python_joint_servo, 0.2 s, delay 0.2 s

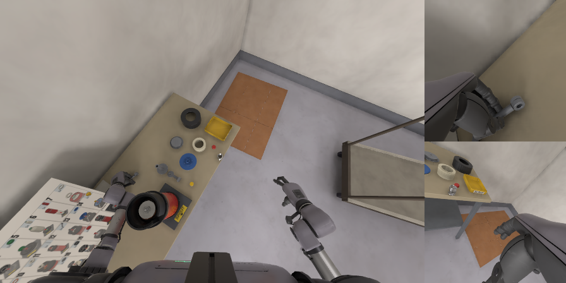R joints -53 35 131 7 -38 22, 230 -340 173, 0 0 -100, 99 15 0, 96, tips 15 -12 123, 26 105 124, 5 106 125, -11 40 69, -27 36 64. L joints -25 27 80 -11 -31 69, 293 516 17, 3 -4 -100, -74 -67 0, 7, tips 15 -35 124, 21 -57 126, 5 -58 125, -12 -43 56, -28 -40 51. Torso joints 558. Base. Camera 215 1 924, 35 1 -94, 2 -100 0
right.servo_j([-0.930, 0.606, 2.289, 0.122, -0.668, 0.389])
right.gripper.move(0.096)
right.move_thumb(0.015, -0.012, 0.123)
right.move_index(0.026, 0.105, 0.124)
right.move_middle(0.005, 0.106, 0.125)
right.move_ring(-0.011, 0.040, 0.069)
right.move_little(-0.027, 0.036, 0.064)
left.servo_j([-0.431, 0.467, 1.401, -0.194, -0.536, 1.196])
left.gripper.move(0.007)
left.move_thumb(0.015, -0.035, 0.124)
left.move_index(0.021, -0.057, 0.126)
left.move_middle(0.005, -0.058, 0.125)
left.move_ring(-0.012, -0.043, 0.056)
left.move_little(-0.028, -0.040, 0.051)
torso.move(0.558)
base.move(0.000, 0.000, 0.000)

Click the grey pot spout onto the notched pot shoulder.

right.servo_j([-0.836, 0.559, 2.318, 0.209, -0.818, 0.362])
right.gripper.move(0.088)
right.move_thumb(0.015, -0.004, 0.124)
right.move_index(0.025, 0.097, 0.125)
right.move_middle(0.005, 0.098, 0.125)
right.move_ring(-0.011, 0.040, 0.066)
right.move_little(-0.027, 0.037, 0.060)
left.servo_j([-0.469, 0.503, 1.494, -0.161, -0.596, 1.201])
left.gripper.move(0.000)
left.move_thumb(0.016, -0.048, 0.120)
left.move_index(0.020, -0.049, 0.123)
left.move_middle(0.005, -0.053, 0.122)
left.move_little(-0.027, -0.040, 0.051)
